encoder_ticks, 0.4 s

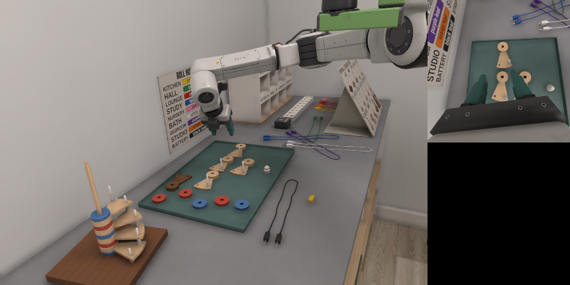R joints 51 81 -95 85 -132 98 110, 877 -196 135, 14 -58 -80, -97 -23 0, 52. Torso joints 406. Base. Camera 351 672 509, 51 -77 -38, -85 -51 -10
2630,2974,970,3012,540,3163,3303,52,406,0,0,2048

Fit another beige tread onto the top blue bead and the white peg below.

2621,2943,994,2751,531,3133,3309,52,406,0,0,2048
